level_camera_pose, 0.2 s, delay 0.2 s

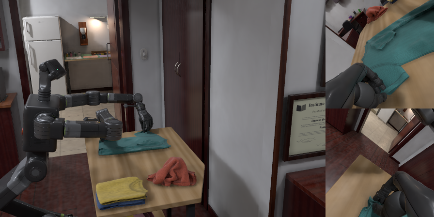R -407 819 2014, 0 100 0, -19 0 98, 3, tips 14 30 124, 21 46 124, 4 51 125, -12 49 122, -28 49 110. L -145 818 2154, 2 100 -3, -51 4 86, 2, tips 15 -35 125, 21 -53 125, 4 -51 126, -12 -49 122, -28 -55 109. Base. Camera 834, -1 30 96, 100 3 0
R398705754500600500481500598003t500500500i500500500m500500500r500500500l500500500 L464705789502600497449504586002t500500500i500500500m500500500r500500500l500500500 B500500500

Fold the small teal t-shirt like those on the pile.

R399706753500600500481500598000t504530489i498485493m501492496r500498500l500499500 L464706788502600497449504586000t501488497i499507499m500505500r500501500l500505500
